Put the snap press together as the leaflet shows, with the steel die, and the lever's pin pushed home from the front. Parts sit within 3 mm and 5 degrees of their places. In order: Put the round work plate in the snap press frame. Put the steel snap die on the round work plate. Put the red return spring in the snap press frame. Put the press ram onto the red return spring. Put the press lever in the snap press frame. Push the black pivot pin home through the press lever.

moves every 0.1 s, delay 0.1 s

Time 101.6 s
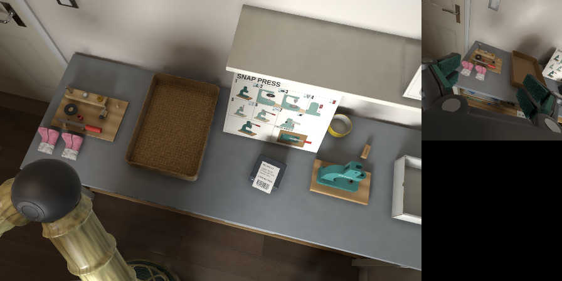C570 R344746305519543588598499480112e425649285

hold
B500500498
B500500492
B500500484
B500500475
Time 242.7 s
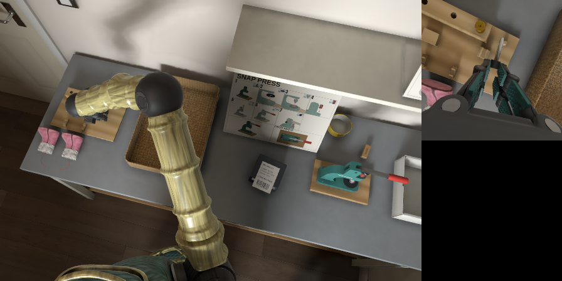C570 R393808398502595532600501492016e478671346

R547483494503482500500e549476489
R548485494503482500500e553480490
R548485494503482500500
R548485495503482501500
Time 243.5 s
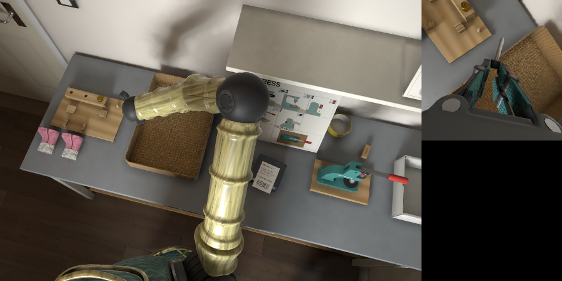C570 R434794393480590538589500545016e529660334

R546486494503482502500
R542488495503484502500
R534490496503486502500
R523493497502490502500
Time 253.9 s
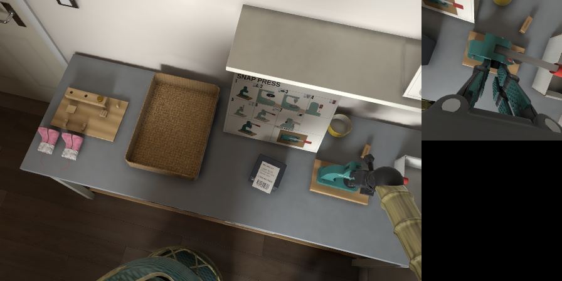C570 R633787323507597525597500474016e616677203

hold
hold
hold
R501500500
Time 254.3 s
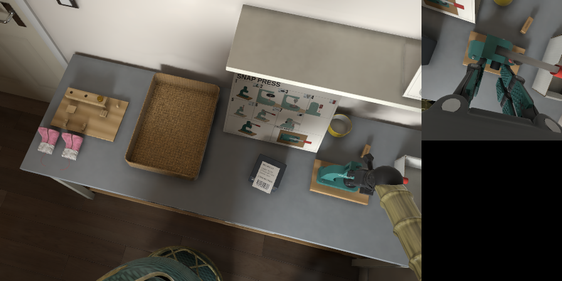C570 R632787324506597525597500475031e616677203

hold
hold
hold
R499495496501501500500
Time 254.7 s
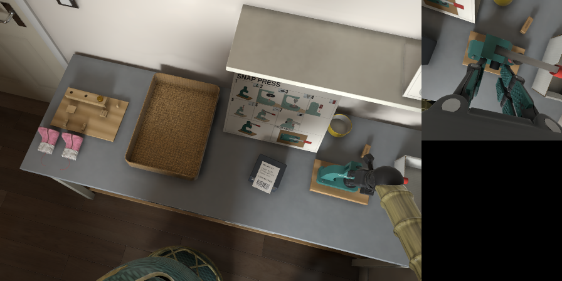C570 R633787324506597525597500475031e616677203

R498490492502501500508
R496482485504501499500
R494476481507500498522
R493468477512500497500
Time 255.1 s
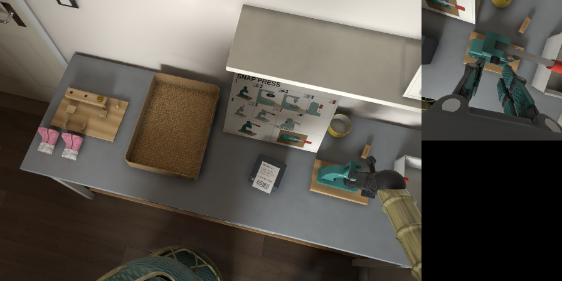C570 R632782319508595529596500474043e615675192

R492463475515500496515
R492463475516500496500e491495440
R493469479514500497506e491499447
R495478486510500498500
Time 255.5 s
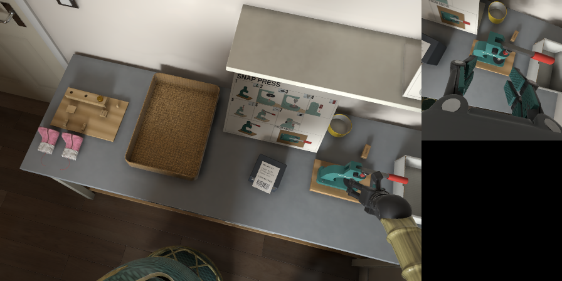C570 R629767309513586549596500474069e611672167

R497487491506500499500
R499494496
hold
hold
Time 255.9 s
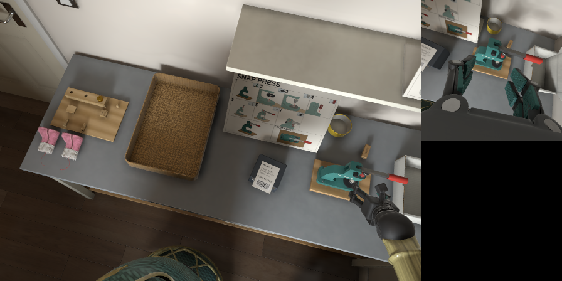C570 R628762305515582556597501474070e610674160

R499500500
hold
hold
hold
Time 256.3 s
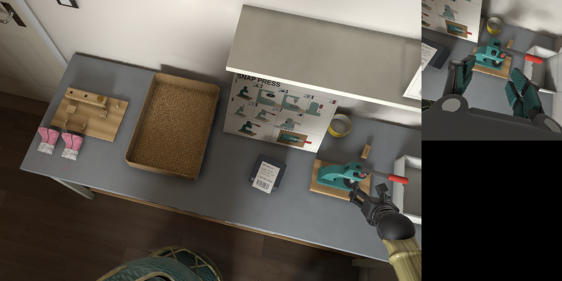C570 R628762305515582556597501474070e610674160

R499500502
hold
hold
hold
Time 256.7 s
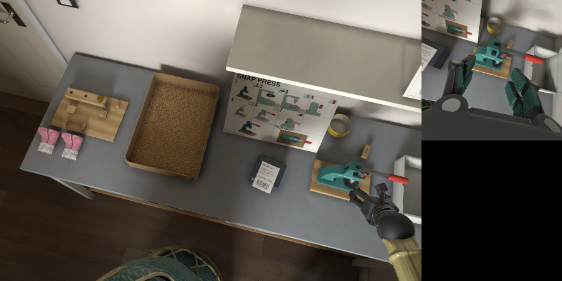C570 R627762305515582556597501474070e610673161

hold
hold
hold
R500499499
hold
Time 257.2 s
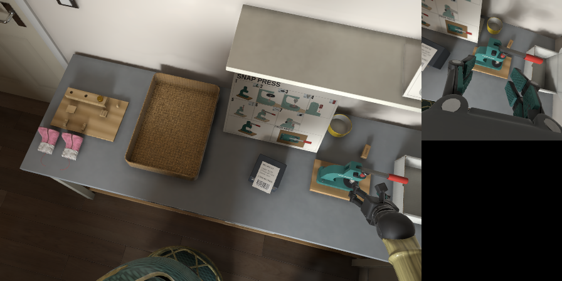C570 R628762305515582556597501474070e610674160

hold
R499500501
done
